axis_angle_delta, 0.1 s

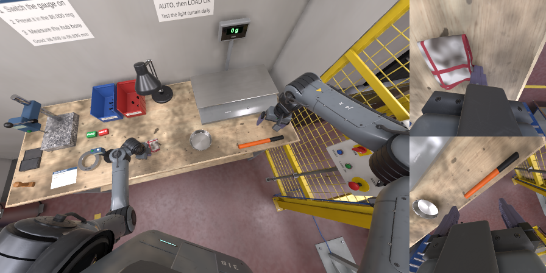R 604 -216 268, 0 0 -100, 0 -100 0, 94. L 320 431 18, 2 1 -100, -95 -30 -2, 0. Base. Camera 214 15 902, 35 10 -93, 27 -96 0

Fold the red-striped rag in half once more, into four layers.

right position: 0.0 0.0 0.0
left position: 0.2 0.2 0.0; rotation: 0.29 -0.96 0.00 0.9; gripper: 0.0
base: 0.0 0.0 0.0
